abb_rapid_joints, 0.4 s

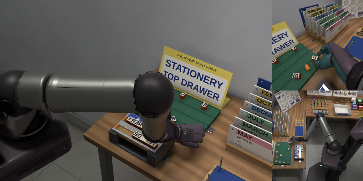R joints 54 79 30 104 -12 -42 18, 571 -142 29, 51 43 -75, 64 -77 0, 2, tips 16 35 124, 17 59 125, 7 45 62, -10 42 56, -22 42 50. Torso joints 817. Base. Camera -167 -778 1087, 46 59 -67, 77 -63 -3
MoveAbsJ [53.6,79.5,30.3,104.3,-12.2,-41.9,18.0], vmax, fine, tool0;
g_MoveTo 2.2;
Set_thumb [15.7,34.7,124.0];
Set_index [16.7,59.1,125.3];
Set_middle [6.6,44.7,62.5];
Set_ring [-9.8,42.2,55.8];
Set_little [-22.2,42.1,50.4];
Set_torso [817.3];
Set_base [0.0,0.0,0.0];

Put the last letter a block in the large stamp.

MoveAbsJ [53.6,81.5,30.0,103.0,-13.2,-42.5,18.4], vmax, fine, tool0;
g_MoveTo 0.3;
Set_thumb [18.1,50.6,118.8];
Set_index [18.7,43.9,119.7];
Set_middle [6.5,44.2,62.7];
Set_ring [-9.9,41.6,56.4];
Set_little [-21.9,42.1,50.3];
Set_base [0.0,0.1,0.0];
